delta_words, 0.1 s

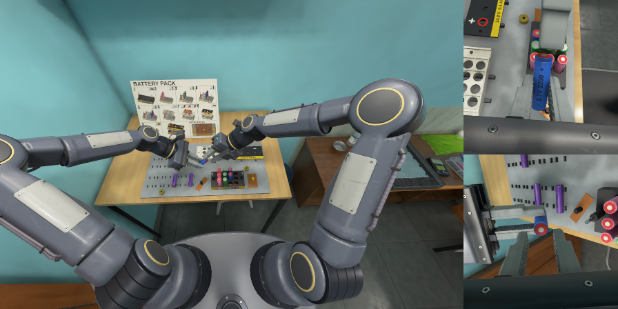R -83 555 383, -70 71 -3, 71 71 3, 29. L -129 594 385, 70 71 3, 4 0 -100, 17. Base. Camera 742, 0 81 59, 100 0 0

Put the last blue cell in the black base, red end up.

R right 0 L right 0 tipaway 0 close 17 B500500500
